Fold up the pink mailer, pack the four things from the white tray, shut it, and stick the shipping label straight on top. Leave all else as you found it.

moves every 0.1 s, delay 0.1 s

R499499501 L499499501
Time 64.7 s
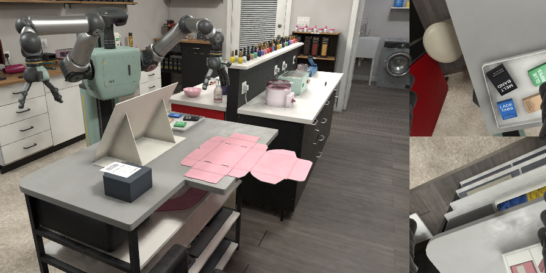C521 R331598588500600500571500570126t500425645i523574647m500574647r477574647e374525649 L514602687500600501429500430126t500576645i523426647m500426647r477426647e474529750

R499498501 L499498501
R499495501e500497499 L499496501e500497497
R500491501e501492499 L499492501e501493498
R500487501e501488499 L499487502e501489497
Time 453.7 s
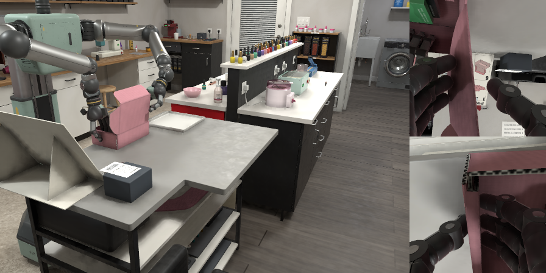C521 R389640596516598492545500589004t500486644i523509646m500508646r477507645e334537554 L434617626470553421593500465034t500517645i523470647m500466647r477462647e422542746

Lt500495500
Lt500495500
Lt500495500
Lt500495500
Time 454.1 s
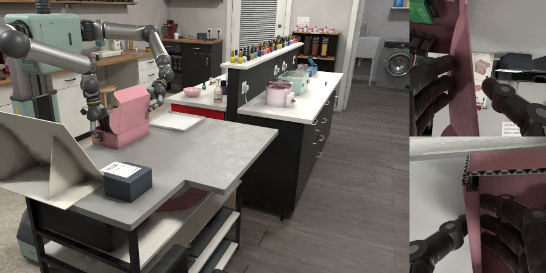C521 R389640596516598492545500589004t500486644i523509646m500508646r477507645e334537554 L434617626470553421593500465028t500512645i523470647m500466647r477462647e422542746

Lt500495500
Lt500495500
Lt500498498i500503499m500502499r500502499
Lt500497497i500504499m500504499r500503499
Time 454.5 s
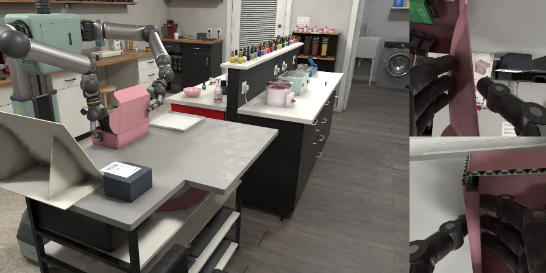C521 R389640596516598492545500589004t500486644i523509646m500508646r477507645e334537554 L434617626470553421593500465023t500507645i523470647m500467647r477462647e422542746

Lt500498498
Lt500497499i500504500m500504500r500503500
Lr500503500
hold
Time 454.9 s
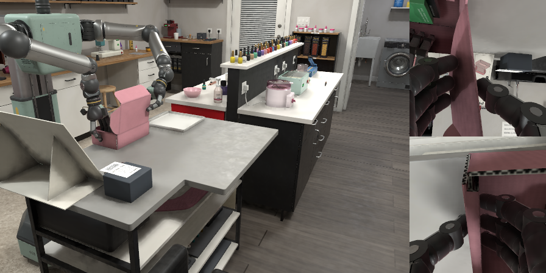C521 R389640596516598492545500589004t500486644i523509646m500508646r477507645e334537554 L434617626470553421594500465018t500505643i523472647m500469647r477466646e422542746

Li500503499
L499499500500501501500t500498499i500504499m500503499r500502500
L498499499501503502500t500497499
L497500498502504503500t500496499m500504500r500502500
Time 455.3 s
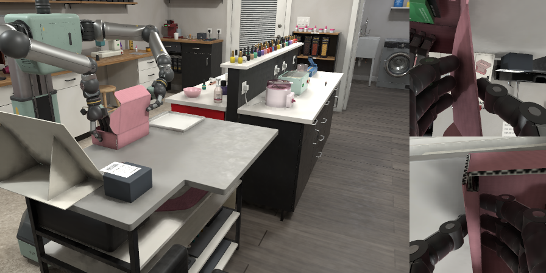C521 R389640596516598492545500589004t500486644i523509646m500508646r477507645e334537554 L433617626467553422592503462016t500504643i523474646m500471646r477467646e422542745

L496499498502505504500t500495498i500504499m500503500r500503500
L495499498502505504500t500495498i500504499m500504500r500503500
L495499498502505504500t500495498i500505499m500504499r500504499
L495499498502505505500t500494498m500505499
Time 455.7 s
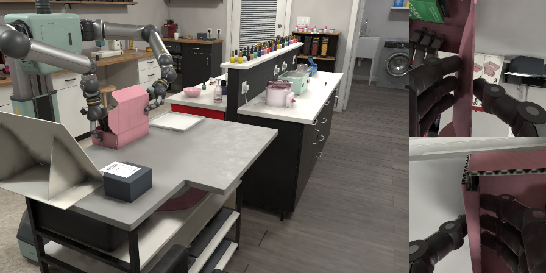C521 R389640596516598492545500589004t500486644i523509646m500508646r477507645e333537554 L432617626459553426590509456011t500501642i523477646m500473646r477469646e423542740

L495499498502505505500t500494498i500504500r500504499
L495500499t500494497m500505499r500504499
L497500500501501501500i500503500r500505500
Lt500495498i500503500m500504499
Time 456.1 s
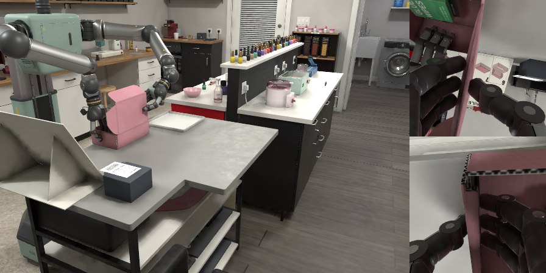C521 R389640596516598492545500589004t500486644i523509646m500508646r477507645e333537554 L431617626453553429587514452005t500498641i523480646m500476646r477472646e423542737

L498499499r500504500
hold
Lt500491496i500505499m500506499r500506499
Lt500491495i500505498r500507498
Lt500489494i500506498m500508498r500508498
Lt500489494i500507498r500509498
Lt500488493m500508498
Li500507498m500509498r500509498
Lt500487493i500508498r500510498
Lt500493497i500504499m500505499r500505499
Rm500490496r500491496 Lt500500499i500499500m500499500r500499500
Lt500501500
Li500499500m500499500r500499500
Lt500501500i500499500m500499500r500499500
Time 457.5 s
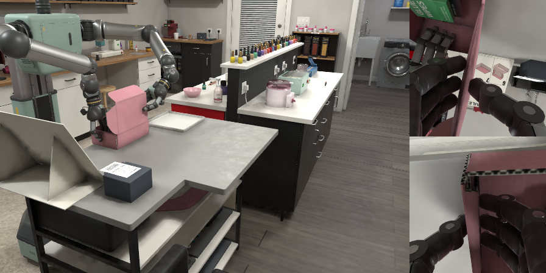C521 R389640596516598492545500589004t500486644i523509646m500508646r477507645e333537554 L431617625453553429587514452006t500499642i523480646m500475646r477471646e423542737

Lt500501500i500499500m500499500r500499500
Lt500505500i500495500m500495500r500495500
Lt500517501i500491500m500489500r500490500
Lt500523501i500488500m500486500r500485500
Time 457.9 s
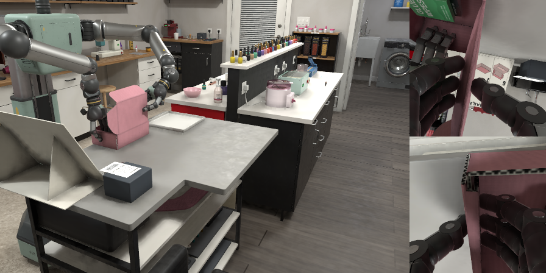C521 R389640596516598492545500589004t500486644i523509646m500508646r477507645e333537554 L430617625453552429587514452016t500505643i523476646m500471646r477466646e423542737

Lt500536500i500487500m500487500r500482500
L500500500500500500500t500528501i500487500m500488500r500482499
Lt500518501i500490500m500489500r500491500
Lt500507501i500494500m500491500r500499500
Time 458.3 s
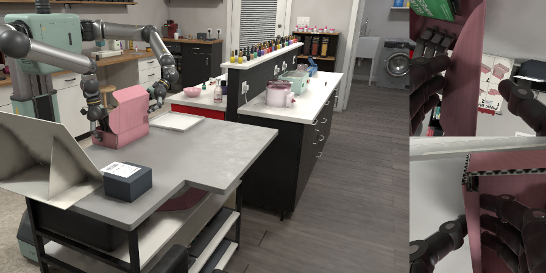C521 R389640596516598492545500589004t500486644i523509646m500508646r477507645e334537554 L430617625453552429587514452063t500536644i523461646m500455646r477447646e423542737

L499499500i500498500m500493500r500504501
Li500501500r500505500
Li500502500r500504500
Lm500502500r500504500
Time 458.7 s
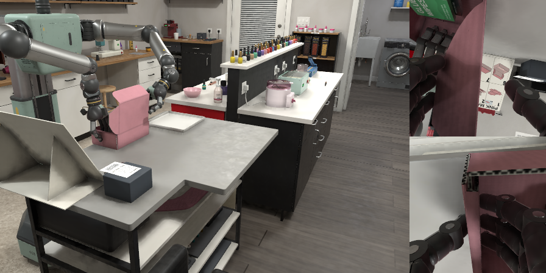C521 R389640596516598492545500589004t500486644i523509646m500508646r477507645e334537554 L430617625453552429587514452072t500538645i523459646m500449646r477452646e423542737

Li500503500m500504500r500503500
Lr500504500
hold
Li500503500m500503500r500503500
Lm500503500r500503500
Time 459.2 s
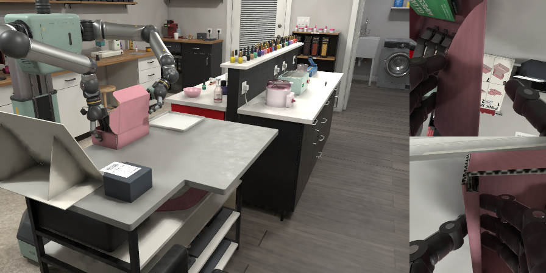C521 R389640596516598492545500589004t500486644i523509646m500508646r477507645e334537554 L430617625453552429587514452069t500538645i523461646m500451646r477455646e423542737

Lm500504500r500503500
Lr500504500
Li500502501m500503501
Li500501501
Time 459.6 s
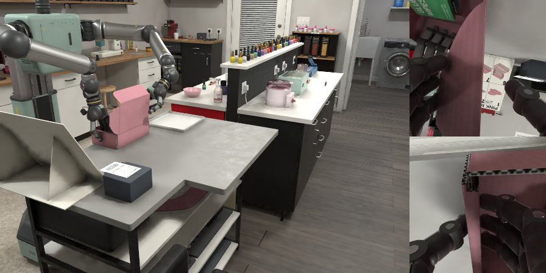C521 R389640596516598492545500589004t500486644i523509646m500508646r477507645e334537554 L430617625453552429587514452067t500538645i523462646m500453646r477459646e423542737

Li500500501
Lr500502500
Li500499499
hold
Lr500502500
Lm500501500r500502501
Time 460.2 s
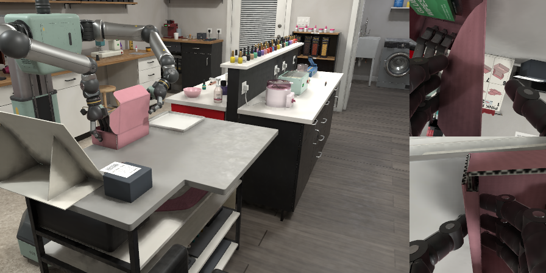C521 R389640596516598492545500589004t500486644i523509646m500508646r477507645e334537554 L430617625453552429587514452067t500538645i523462646m500454647r477460647e423542737

Li500501500
Li500502500r500502500
Lm500501499
Lr500502500
Lm500500499r500502500
hold
hold
Lm500499500
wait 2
Lm500500501
Lm500501500
Lm500502500r500501499
Lm500503500
Lm500503500
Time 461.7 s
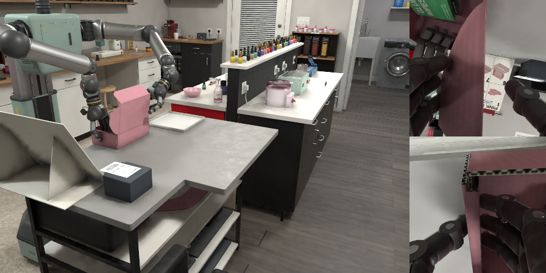C521 R389640596516598492545500589004t500486644i523509646m500508646r477507645e334537554 L430617625453552429587514452066t500538645i523463646m500455646r477461646e423542737

hold
Lm500503500
hold
L500500503499497498500m500503500
L502500509498491495500m500504500
L503500514497486493500r500500501
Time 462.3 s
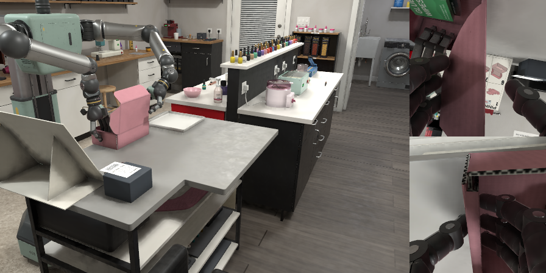C521 R389640596516598492545500589004t500487644i523509646m500508646r477507645e334537554 L431617627459553426590510458065t500538645i523463646m500455646r477461646e423542742

L503500515496484492500
L503500515497484493500
L503501516499483496500m500503501
L502501517499483498500e491500528
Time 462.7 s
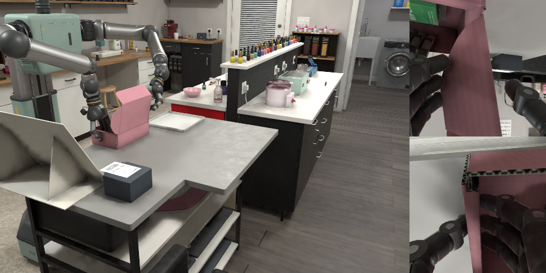C521 R389640596516598492545500589004t500486644i523509646m500508646r477507645e334538554 L432617634486553416599500483063t500538645i523463646m500458647r477456647e419543757

L502501519500482499500r500506499e490502527
L504500519500482500500e490504524
L505501519500483501500m500501500r500508499e491502520
L507501518500485500500r500509499e491502519
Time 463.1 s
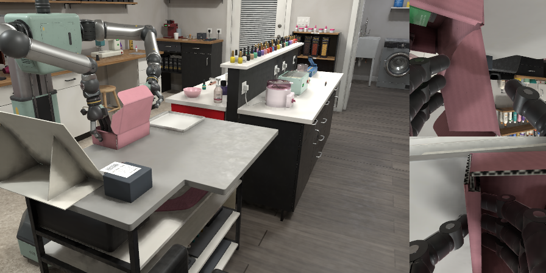C521 R389640597516598492545500589004t500487644i523510646m500508646r477507645e334537554 L434617641505553415600500506061t500538645i523463646m500459647r477458647e415543768

L510500517501487500500m500499499
L504498518506489501500
L492496519512491503500r500504500
L483494519515494504500m500499500r500502500
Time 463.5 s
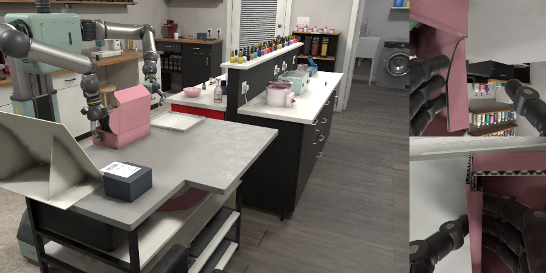C521 R389640597516598492545500589004t500487644i523509646m500508646r477507645e334537554 L435617649517560422597501522062t500538645i523463646m500458646r477464646e412541774

L480494520516494504500r500500501
L480495521517494505500m500501500r500497500
L480495521518495505500e506477488
L485495516514496504500m500503500r500499500e506480487
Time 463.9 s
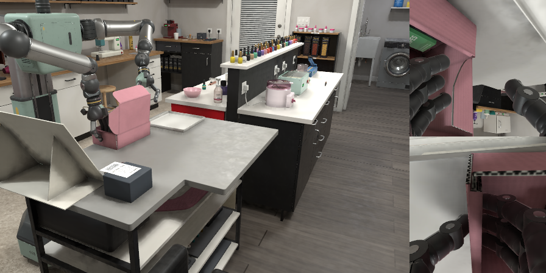C521 R389640597516598492545500589004t500487644i523510646m500508646r477507645e334537554 L428614659519578440595500530062t500538645i523463646m500458646r477463646e413533774

L492498507507498502500m500503500
Lm500503500r500501500
L499500500m500503500
Lm500503500
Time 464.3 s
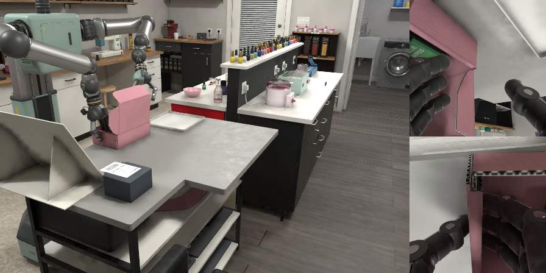C521 R389640597516598492545500589004t500487644i523510646m500508646r477507645e334537554 L426614661518582445595500532057t500538645i523463646m500463646r477463646e413531772

Lm500503500
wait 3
L510502490493502498500
L521504481486504496500
L527506479484505495500
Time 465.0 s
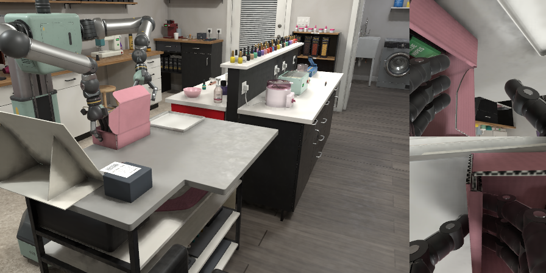C521 R389640597516598492545500589004t500487644i523510646m500508646r477507645e334537554 L429615658519577440595501530057t500538645i523463646m500464646r477463646e413535773

L527505479483505495500
L527505478483505495500e502519495
Rt500521490i500488495m500489495 L523504479484506495500e504516491
L505502481488508496500
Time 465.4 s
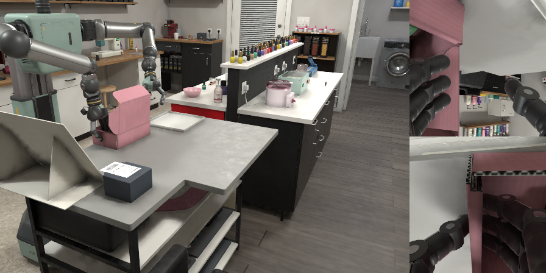C521 R389640597516598492545500589004t500487644i523510646m500508646r477507645e334537554 L440617649518560422597501523057t500538645i523463646m500464646r477463646e413542772

L487499483494510498500
L482498481498513499500
L487498478499516500500
L491499476500518500500r500499501
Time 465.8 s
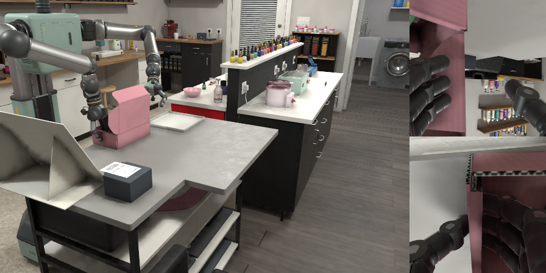C521 R389640597516598492545500589004t500487644i523510646m500508646r477507645e334537554 L436617641505553415600500506057t500538645i523463646m500464646r477465646e416544766

L495500475501518500500
L498500474500518500500
L501501475500517500500r500499500
L504501476500516499500
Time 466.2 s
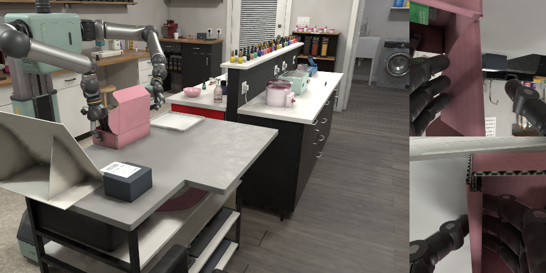C521 R389640597516598492545500589004t500487644i523510646m500508646r477507645e334537554 L435617629479552417597500476057t500538645i523463646m500464646r477463647e421544752

L506501479500515499500
L504500487501509500500r500501500
hold
hold
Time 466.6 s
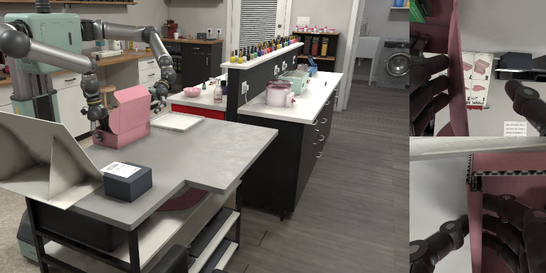C521 R389640597516598492545500589004t500487644i523510646m500508646r477507645e334537554 L436618623467553422592500462057t500538645i523463646m500464646r477462647e423543741

Lr500502500
hold
hold
L500500499r500502500
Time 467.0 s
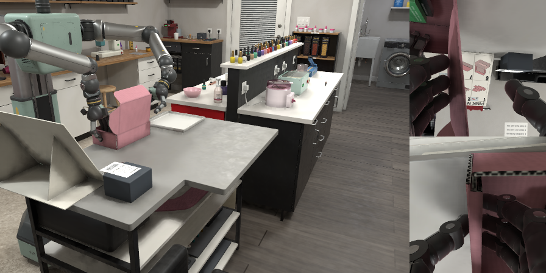C521 R389640597516598492545500589004t500487644i523510646m500508646r477507645e334537554 L436618623468553422593500462057t500538645i523463646m500464646r477463647e423543741

Lr500503500
hold
hold
hold
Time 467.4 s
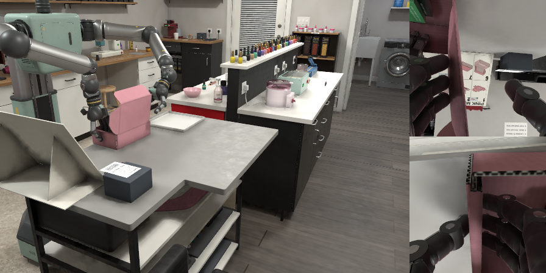C521 R389640597516598492545500589004t500487644i523510646m500508646r477507645e334537554 L436618623468553422593500462057t500538645i523463646m500464646r477464647e423543741

L499500500500501501500t500497500i500503500m500503500r500501500
L498500501t500495500i500505500m500505500r500500499
L497500501501502501500r500500499
L497500501501503502500t500495500i500505500m500499500r500499500
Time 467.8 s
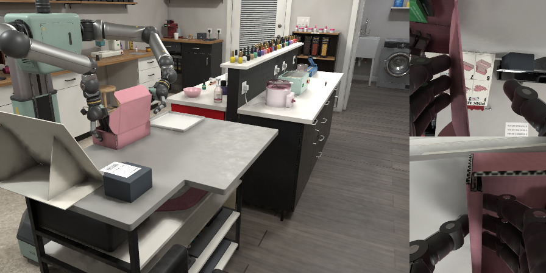C521 R389640597516598492545500589004t500487644i523510646m500508646r477507645e334537554 L436618623465553423592502460050t500534645i523467646m500466647r477464646e423543741

L497500500501502502500t500495500i500505500m500499500r500500501
L497501500501502502500t500495500i500501500
L497500500501503502500t500495500i500499500
L497500500t500495500
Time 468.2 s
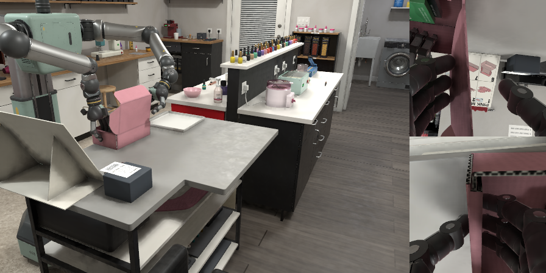C521 R389640597516598492545500589004t500487644i523510646m500508646r477507645e334537554 L435618624461553425590505457047t500530645i523469647m500465647r477463647e423543739

L498500500501501501500t500495500
L498500500t500495500
Lt500495500
Lt500495500
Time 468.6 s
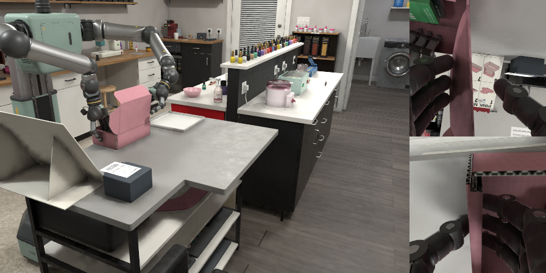C521 R389640597516598492545500589004t500487644i523510646m500508646r477507645e334537554 L434618624460553425590507456042t500525645i523468646m500465647r477463647e423543738

Lt500495500
Lt500495500
Lt500495500
Lt500495500
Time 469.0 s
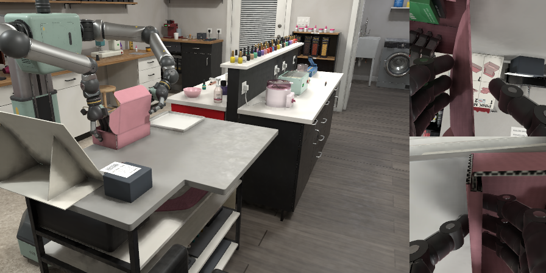C521 R389640597516598492545500589004t500487644i523510646m500508646r477507645e334537554 L434618624460553425590506456037t500519645i523468646m500465647r477463647e423543738

Lt500495500
Lt500495500
Lt500495500
Lt500495500
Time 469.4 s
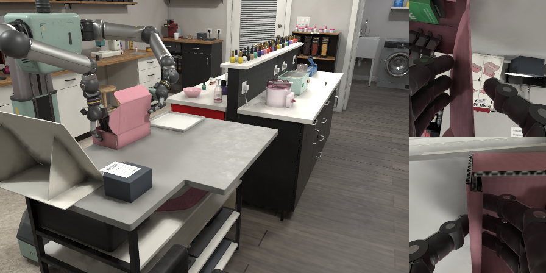C521 R389640597516598492545500589004t500487644i523510646m500508646r477507645e334537554 L434618624460553425590506456031t500514645i523468646m500465647r477463647e423543738

Lt500495500
Lt500495500
Lt500495500
Lt500499500
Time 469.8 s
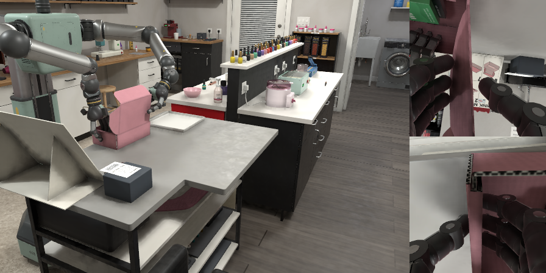C521 R389640597516598492545500589004t500487644i523510646m500508646r477507645e334537554 L434618624460553425590506456026t500509645i523468646m500465647r477463647e423543738

Lt500497498i500503500m500503500r500503499
Lt500491495i500507499m500507499r500507499
Lt500484491i500511498m500511498r500511498
Lt500483490i500510498m500511498r500512498
Lt500486492i500510498m500510498r500511498
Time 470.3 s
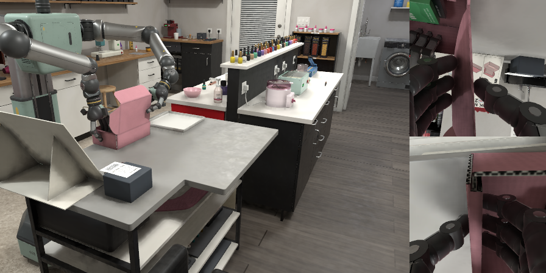C521 R389640597516598492545500589004t500487644i523510646m500508646r477507645e334537554 L434618624460553425590506456011t500500640i523474646m500472646r477469646e423543738

Lt500490496i500509498m500508499r500508499
Rt500520491i500487494m500489496 Li500510498m500508499
Lt500491496r500507499
Lt500490495i500510497m500509498r500508498
Lt500489494i500511497r500509498
hold
Lm500510497
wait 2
Lt500493497i500507499m500506499r500505499
Lt500499500i500501500m500501500r500501500
Lt500501500i500499500m500499500r500499500
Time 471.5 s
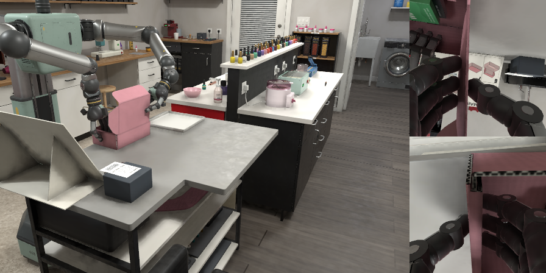C521 R389641597516598492545500589004t500487644i523510646m500508646r477507645e334537554 L434618624460553425590507456007t500498641i523475646m500473646r477471646e423543738

hold
Lt500501500i500499500m500499500r500499500
Lt500501500m500499500r500499500
Lt500504500i500496500m500496500r500496500
Lt500516502i500491500m500491500r500491500
Lt500524503i500487500m500487500r500486500
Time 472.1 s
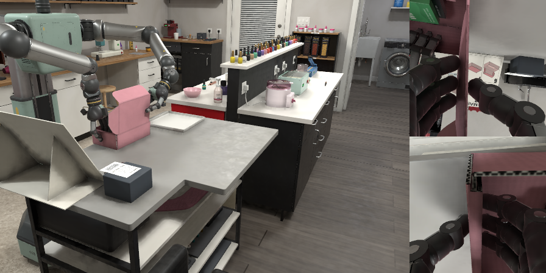C521 R389641597516598492545500589004t500487644i523510646m500508646r477507645e334537554 L434618624460553425590506456011t500500641i523473646m500471646r477469646e423543738

Lt500526503i500487500m500487500r500483499
Lt500527502i500488500m500488500r500481499
Lt500521501i500492500r500483499
Li500496500r500492500
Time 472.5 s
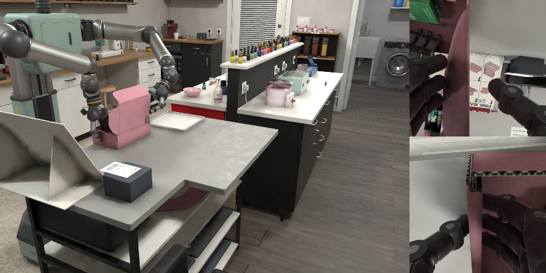C521 R389641597516598492545500589004t500487644i523510646m500508646r477507645e334537554 L434618624460553425590506456053t500527645i523458646m500456646r477449646e423543738

Li500499500m500498500r500503500
Li500501500r500509501
Li500502500m500499501r500509501
Li500503500r500507501
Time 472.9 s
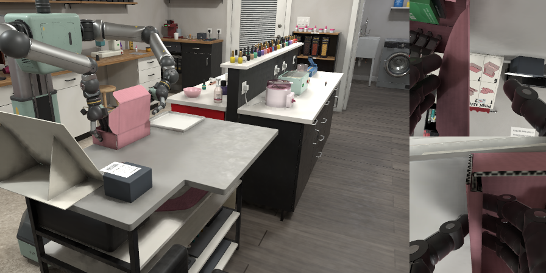C521 R389641597516598492545500589004t500487644i523510646m500508646r477507645e334537554 L434618624460553425590506456066t500537645i523456646m500453646r477449646e423543738

Li500503500
Li500503500m500502500r500505500
Li500503500m500503499r500505500
Li500504500m500504499
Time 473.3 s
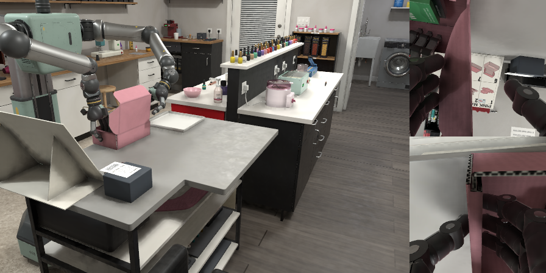C521 R389641597516598492545500589004t500487644i523510646m500508646r477507645e334537554 L434618624460553425590506456067t500537645i523459646m500453647r477453647e423543738

Lm500503500r500504500
Li500503500m500503500r500504500
hold
Lm500502500r500504500
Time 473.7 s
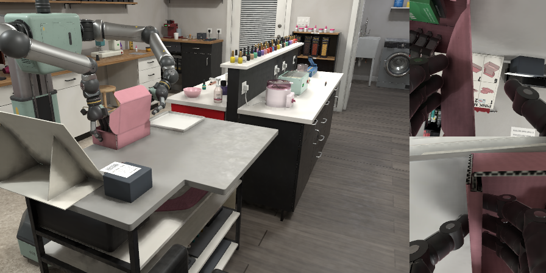C521 R389641597516598492545500589004t500487644i523510646m500508646r477507645e334537554 L434618624460553425590506456063t500537645i523463647m500457646r477455647e423543738

hold
Li500501500
hold
hold
Lr500502500
hold
hold
hold
hold
hold
hold
hold
Lr500501500
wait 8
Lr500501500
hold
hold
hold
hold
hold
L500499504499494498500
L500498509498488496500
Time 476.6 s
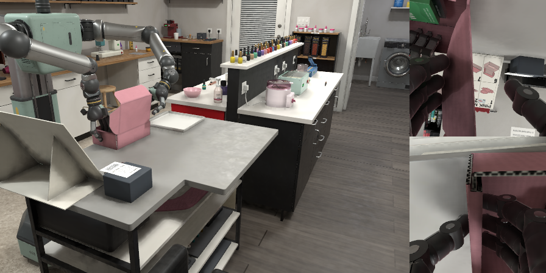C521 R389641597516598492545500589004t500487644i523510646m500508646r477507645e334537554 L435618625465553423592504462062t500537645i523463647m500458646r477454647e423543740

L499497512498486496500m500501500r500501500e496499529
L499496512499486497500m500502500r500501500
L498497511499488498500
L498498511499491499500m500503500
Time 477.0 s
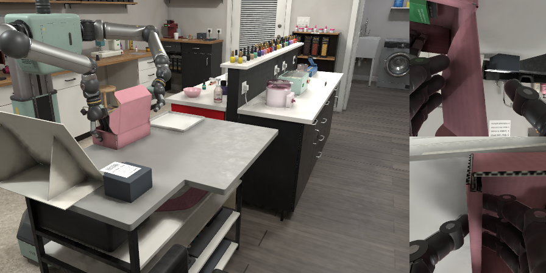C521 R389641597516598492545500589004t500487644i523510646m500508646r477507645e334538554 L435617630483553417598500480061t500537645i523464647m500459646r477454647e421543753

L498499512500492500500m500503500
L499499513500492500500m500504500
L500500513500492500500
L500499512500492500500m500503500
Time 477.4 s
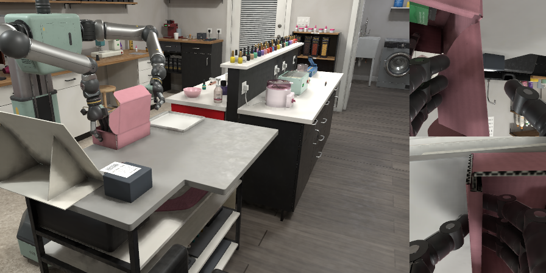C521 R389641597516598492545500589004t500487644i523510646m500508646r477507645e334538554 L435617635493553415600500492057t500537645i523464647m500463646r477453647e418543761

L500499507r500502500
Lr500503500
hold
Lr500504500
